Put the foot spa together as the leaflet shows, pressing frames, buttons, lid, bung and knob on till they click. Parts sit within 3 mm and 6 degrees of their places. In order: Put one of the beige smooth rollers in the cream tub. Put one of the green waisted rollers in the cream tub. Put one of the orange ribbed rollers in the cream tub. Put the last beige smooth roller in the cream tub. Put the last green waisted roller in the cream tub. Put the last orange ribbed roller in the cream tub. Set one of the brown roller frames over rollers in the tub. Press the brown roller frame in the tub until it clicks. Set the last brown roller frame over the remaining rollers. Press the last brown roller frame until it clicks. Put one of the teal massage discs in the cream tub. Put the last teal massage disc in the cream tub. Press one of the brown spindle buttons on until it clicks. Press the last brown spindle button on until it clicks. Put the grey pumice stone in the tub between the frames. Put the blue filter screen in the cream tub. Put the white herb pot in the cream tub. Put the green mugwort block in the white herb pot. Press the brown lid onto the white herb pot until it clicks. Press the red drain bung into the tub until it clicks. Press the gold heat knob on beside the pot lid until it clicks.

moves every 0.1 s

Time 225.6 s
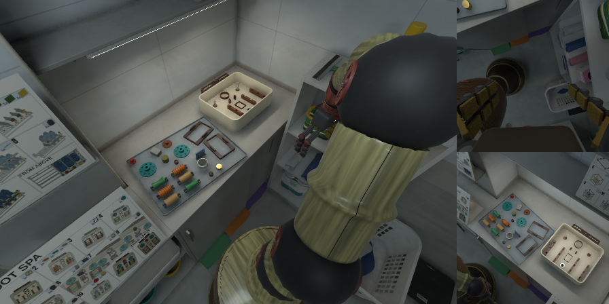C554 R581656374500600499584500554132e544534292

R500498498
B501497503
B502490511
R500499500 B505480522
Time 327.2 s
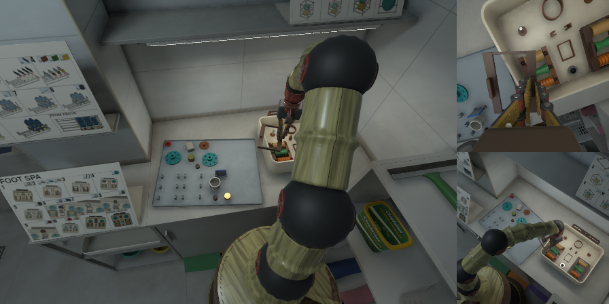C554 R563683409499600499598501481007e546551327

R529498500500481499500
R528506500501481499500
R526516500501482500500
R519531500500486500500
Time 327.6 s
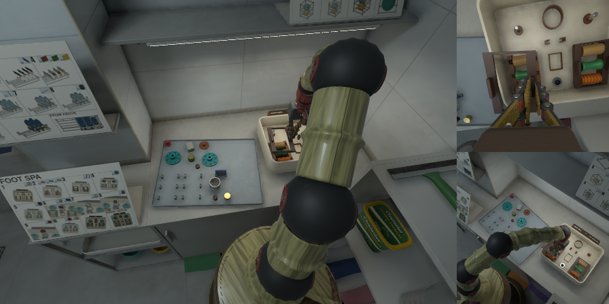C554 R575686410499600499600501508007e552553330

R511540500500492499500
R504537499
R500526498
R499511498
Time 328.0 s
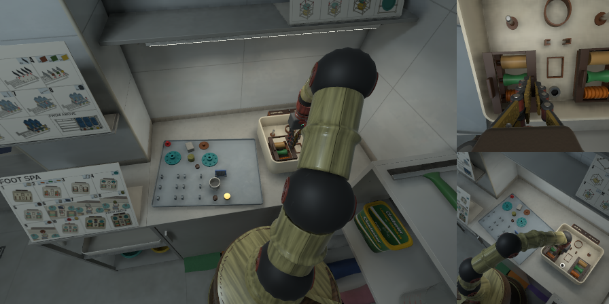C554 R578701410500600499599500515007e555560336

hold
hold
hold
hold
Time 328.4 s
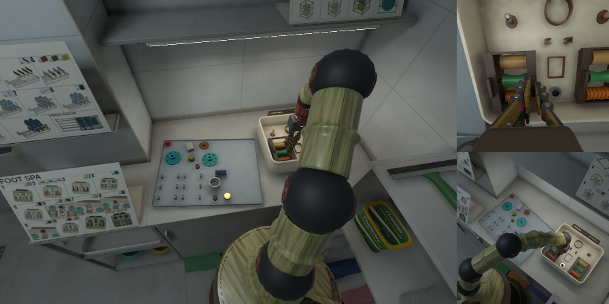C554 R578702410500600499599500515007e555561337

R500501499
R500503499
R500504499
R500504499500499501500
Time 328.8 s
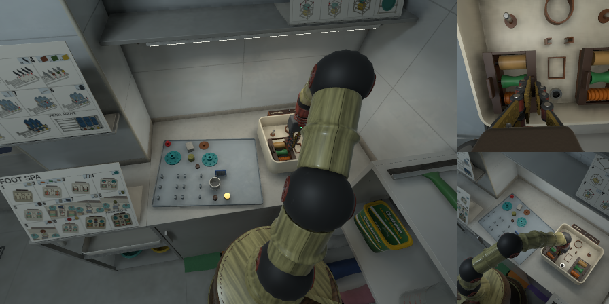C554 R578703410500600499599500515007e555562338

R499504498
R500504498500500500500
R500504498
R499504499
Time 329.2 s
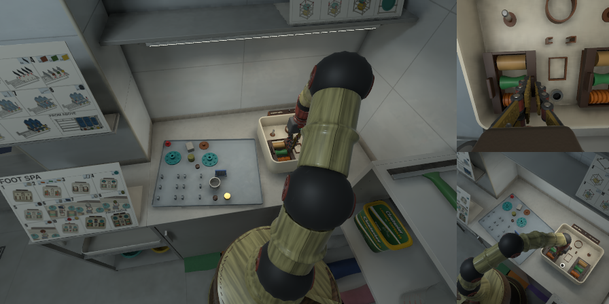C554 R578706410500600499599501515007e556563339

R499504499
R500504499
R500503498
hold
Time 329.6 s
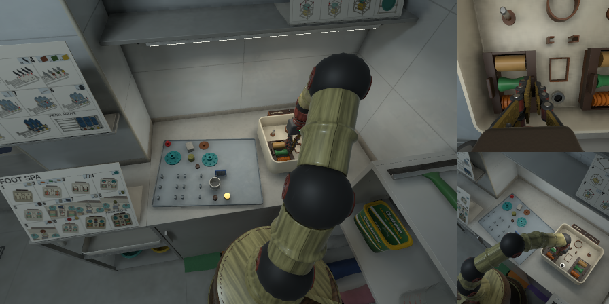C554 R578708410500600499599501515007e556564340

hold
R500499499500500500510
R500499499500500500509
hold
hold
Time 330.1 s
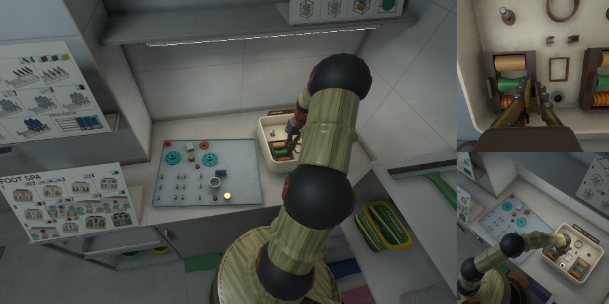C554 R578708410500600499599501515007e556565340

hold
R499498499
R499496499500500500540
R498489498500500500540
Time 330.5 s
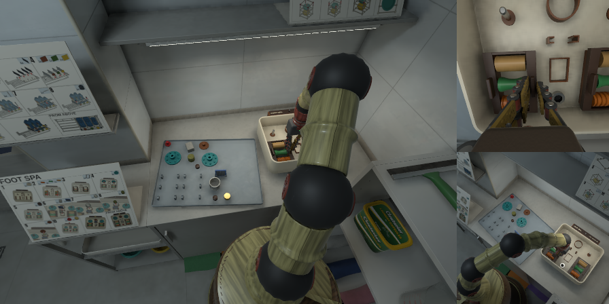C554 R578709410500600499599501515016e556565340

R495483498500500500540
R486486496501500500540
R477495495501500500540
R474500494500500500540
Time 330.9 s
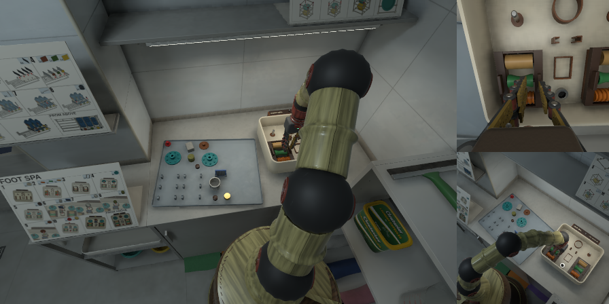C554 R573704409500600499599500515029e553561337

R478500496500500500540
R488499497500500500538
hold
hold
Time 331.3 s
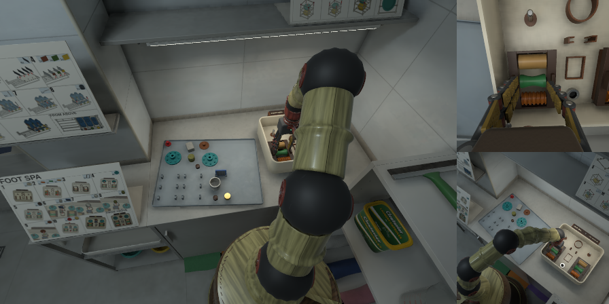C554 R567705408500600499599500515064e550560337

hold
R500502499
R499505499
R499507498
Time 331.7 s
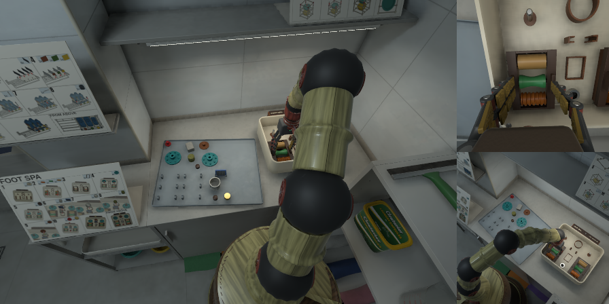C554 R567706409500600499599500515075e550561338

R500507499
R500509498
R500512498
hold
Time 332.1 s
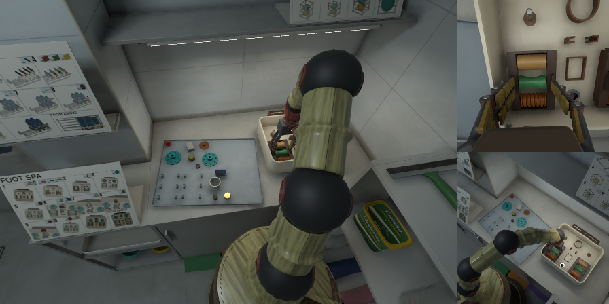C553 R568707410500600500599500515076e551562340

R499511498500500500500
R499504498
R499497498
R499496498
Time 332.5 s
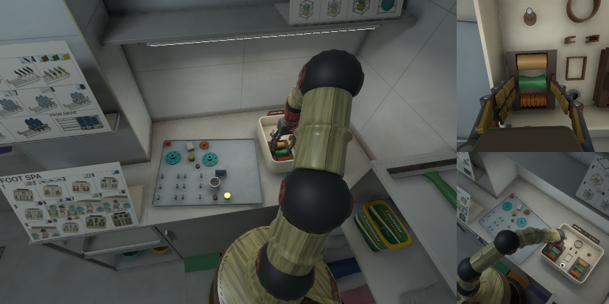C554 R567706410500600499599500515076e550562339

hold
hold
hold
hold
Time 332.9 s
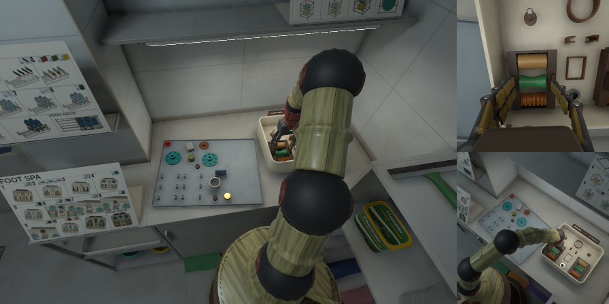C554 R567706408500600499599500515075e550561337

R500498499
R500493499
R500483499
R493471499500500500464
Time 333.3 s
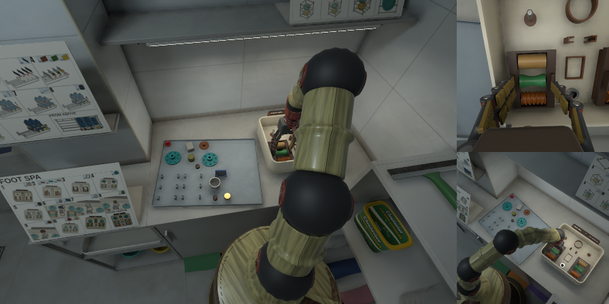C554 R567704408500600499599500515075e550560336

R481463498
R466470498
R452487497
R444502497
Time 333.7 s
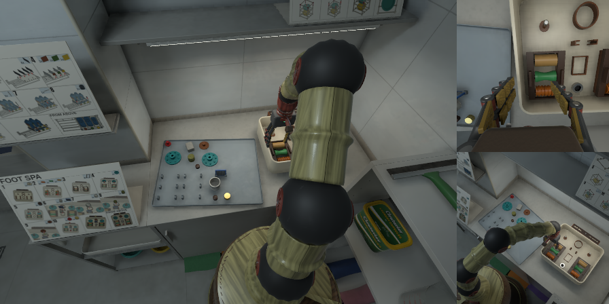C554 R555693409500600500599500515072e543554331

R442507497
R442508497
R442508496
R442507496
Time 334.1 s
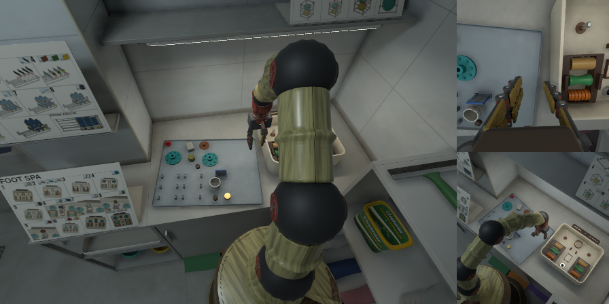C554 R535696407501600499599499515043e533554331

R442507497
R442508497
R442508497
R443508497
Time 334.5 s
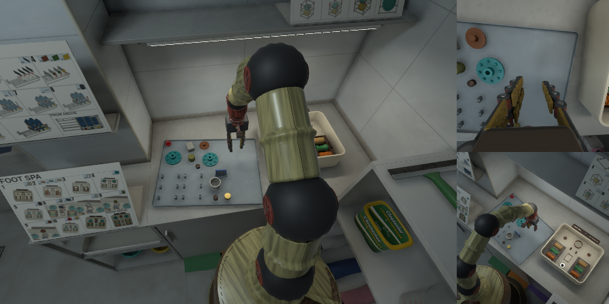C554 R508700406501600499599499515039e522557333

R443507497
R445511497
R448516498
R460520498
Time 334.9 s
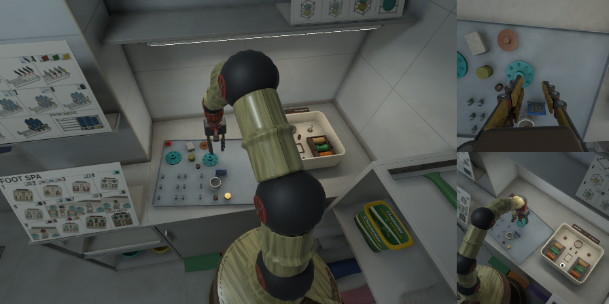C554 R486705406501600499599499515039e511561336

R477521499
R491515499
R498507499501500502500
hold
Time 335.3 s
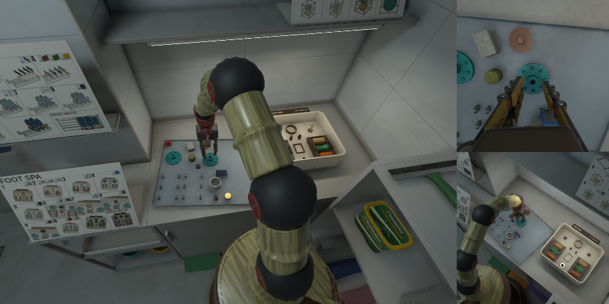C554 R480712405500600499599500515039e507566338

R502499499
hold
hold
hold
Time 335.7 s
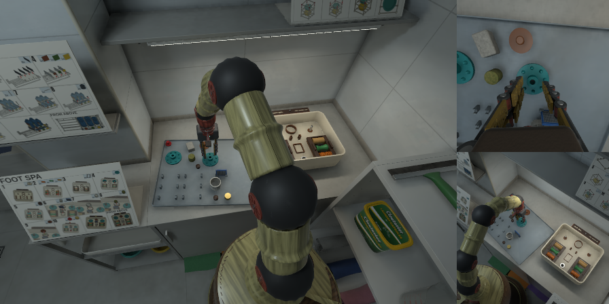C554 R480712405500600500599500515039e507566338

R501499500
hold
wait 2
R500507499
R499515498
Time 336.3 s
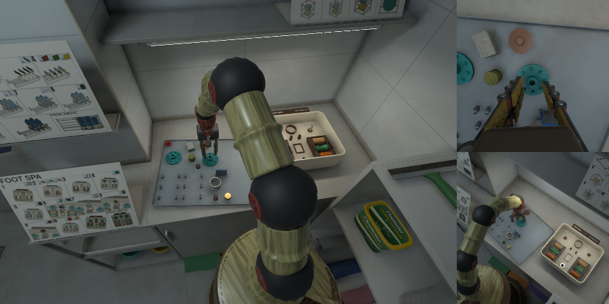C554 R480713406499600500599501515039e507566339

R500518498
R500514499
R501507499
hold
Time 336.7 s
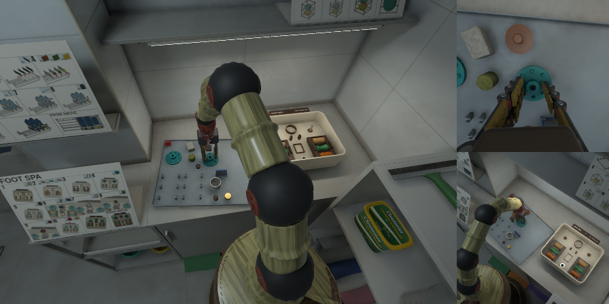C554 R480720405500600500599500515039e506570341

hold
R500499499500500500479
hold
hold
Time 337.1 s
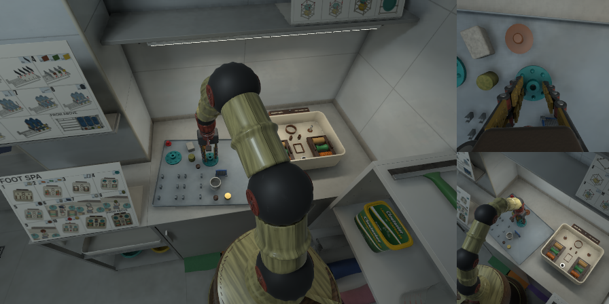C554 R479720405500600500599500515039e505570342

hold
hold
hold
hold
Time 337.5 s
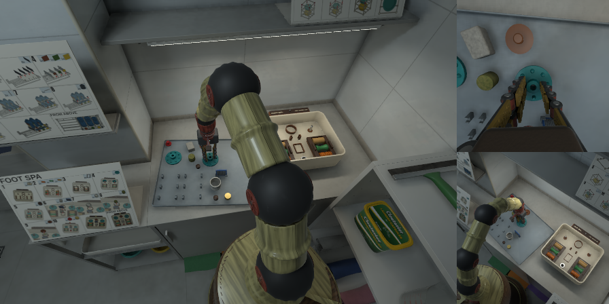C554 R479720405500600500599501515029e505570342

hold
hold
hold
hold
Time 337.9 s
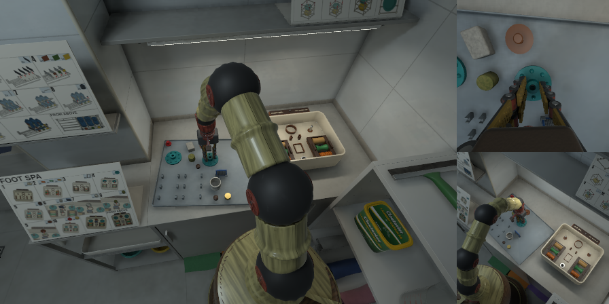C554 R479720405500600500599500515026e505570342

R501499499500500500490
hold
hold
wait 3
R501489499
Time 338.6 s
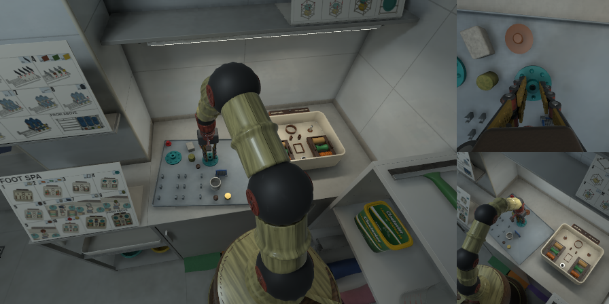C554 R479720405500600500599500515026e505570342

R501477499
R501461500
R504452500
R514449504
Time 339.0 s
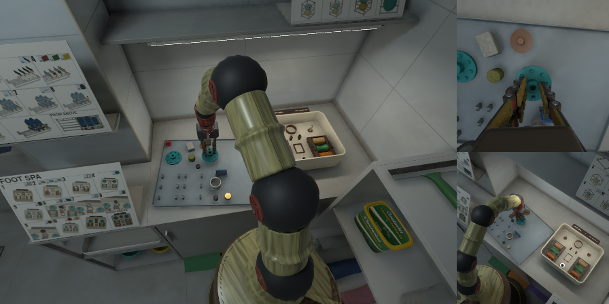C554 R480707405499600500599501515026e508563336

R525453508
R538466513
R548480516
R554491517
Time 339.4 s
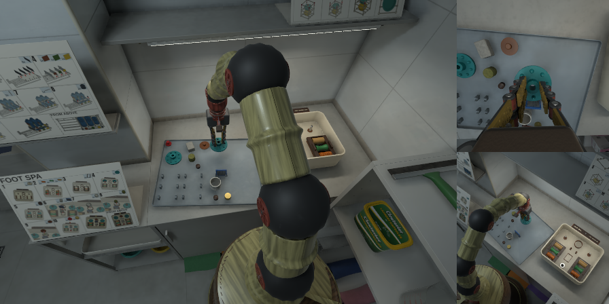C554 R494693410499600500599501515026e517556333

R555495518
R555498517
R554498517
R554498516
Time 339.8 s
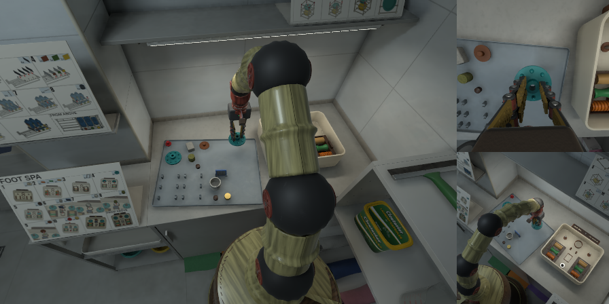C554 R516692418499600499599501515026e526557336

R554498516
R554498516
R553498517
R553498517
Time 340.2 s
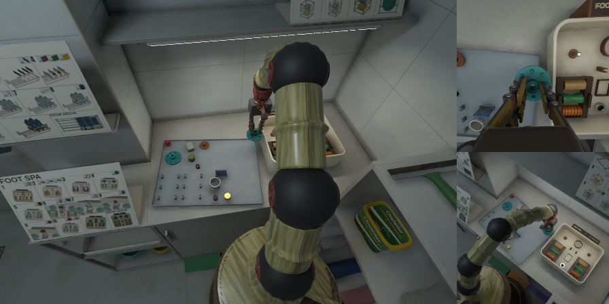C554 R537692425499600499599502515026e536560340

R553498516
R553498516
R553497516501501499500
R553498516
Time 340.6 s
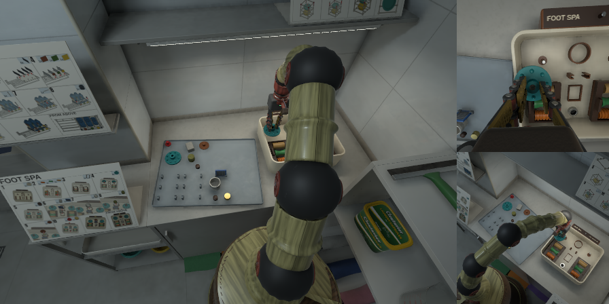C554 R559692432499600499599501515026e546565345

R553498517
R553498516
R553498516
R553497516
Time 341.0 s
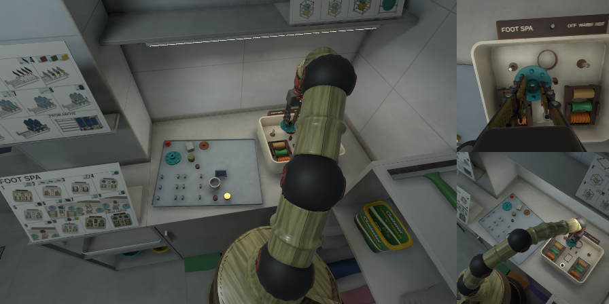C554 R581692439499600499599501514026e557572350

R553498516
R553498516
R551501516
R547509514
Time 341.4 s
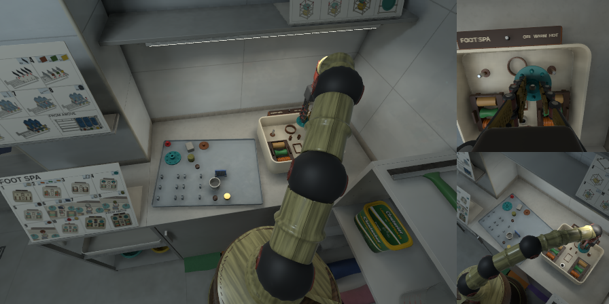C554 R603692447499600499599502514026e568583356

R540518512
R525521507
R510519503
R501510499
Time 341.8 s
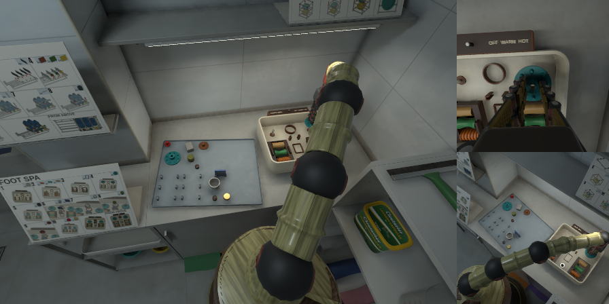C554 R614701450499600499599501514026e574594360

hold
hold
hold
hold
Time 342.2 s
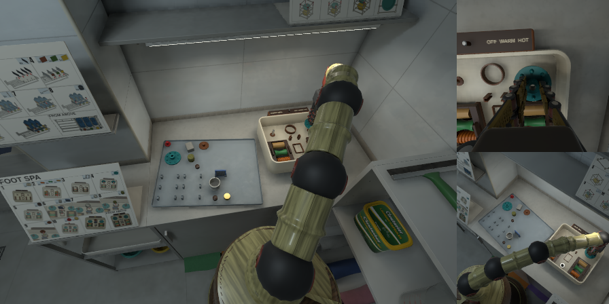C554 R614702450499600500599501514026e574594360

hold
hold
R499497497
hold
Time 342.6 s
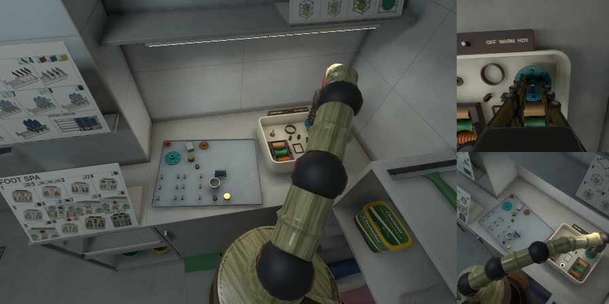C554 R614702450499600500599501514026e574594360

hold
R499498499
hold
R499499498
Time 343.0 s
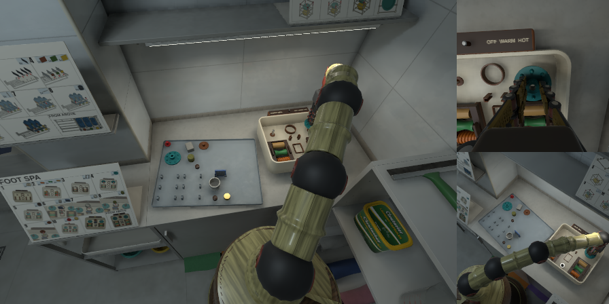C554 R614702450499600500599501514026e574594360

R499501498
R500503498
R500504498
R500504498
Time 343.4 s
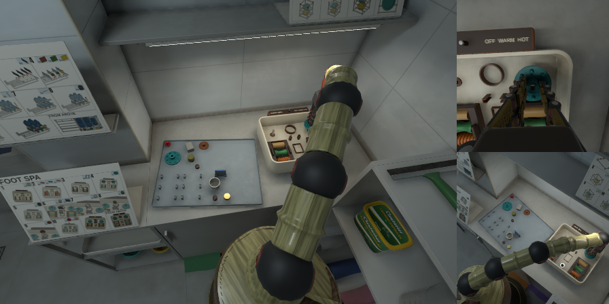C554 R614704450499600500599501514026e574595360

R499503498
R499503498
R499504498
R499504498
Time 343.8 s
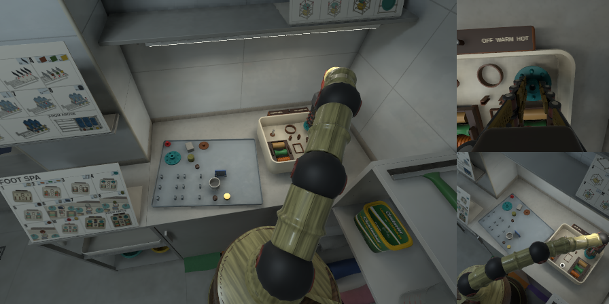C554 R614706450499600500599501514026e574596361

R500504499
R500504499
R500504498
R499504498
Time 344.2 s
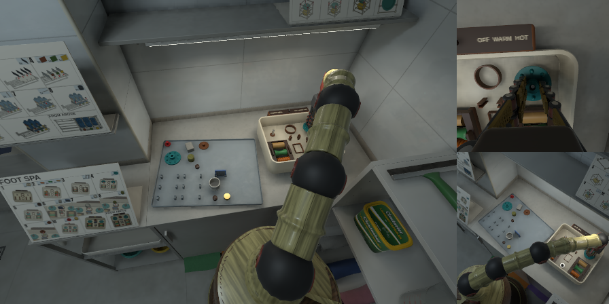C554 R614709450499600500599501514026e575598361

R499503498
R499504498
R500503498
R500504498
